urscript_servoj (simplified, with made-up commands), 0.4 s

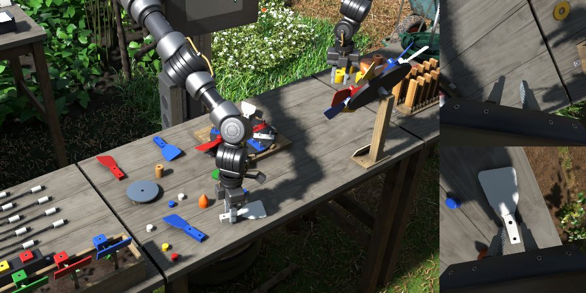R joints 76 2 -134 27 -53 30 -129, 660 -232 20, 0 0 -100, 98 -18 0, 32. L joints 99 64 -125 129 -66 -14 -68, 350 400 145, 0 0 -100, 62 78 0, 33. Torso joints 882. Base. Camera 1664 -814 1119, -71 38 -59, 48 88 0
right: servoj([1.3201, 0.0327, -2.3396, 0.4642, -0.9188, 0.5182, -2.2436])
right: rq_move(181)
left: servoj([1.7241, 1.1250, -2.1863, 2.2581, -1.1498, -0.2409, -1.1851])
left: rq_move(179)
set_torso([0.882])
set_base([0.000, 0.000, 0.0000])

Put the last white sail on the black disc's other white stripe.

right: servoj([1.3052, 0.0202, -2.3619, 0.4366, -0.9035, 0.5374, -2.2370])
set_base([0.000, 0.000, -0.0002])
